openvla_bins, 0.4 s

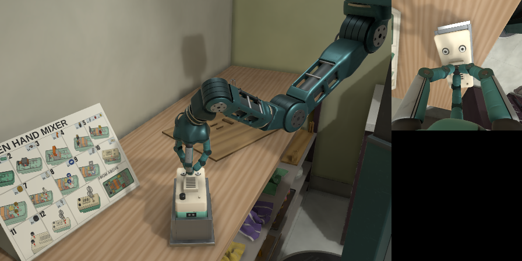R -12 100 985, -2 88 47, 78 31 -54, 11, tips 0 -14 152, 11 7 152, -13 7 152. Base. Camera 702, -1 -89 -45

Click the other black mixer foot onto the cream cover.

143 154 84 131 127 129 0 128 128 128 128 128 128 128 128 128 128 128 128
